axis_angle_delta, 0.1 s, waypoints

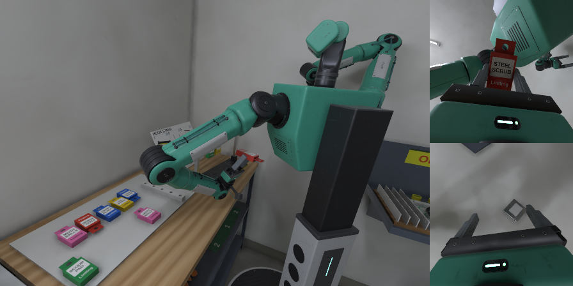R 362 -285 552, 25 -78 -58, 25 63 -74, 110. L 95 257 306, -26 -43 86, 65 -74 -17, 55. Base. Camera -608 605 608, 91 -27 -31, -25 -96 9

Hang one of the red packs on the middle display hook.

right position: 0.0 0.0 0.0
left position: 4.9 -2.9 -0.3; rotation: -0.71 0.70 0.09 13.7; gripper: 5.2
base: 0.0 0.0 0.0
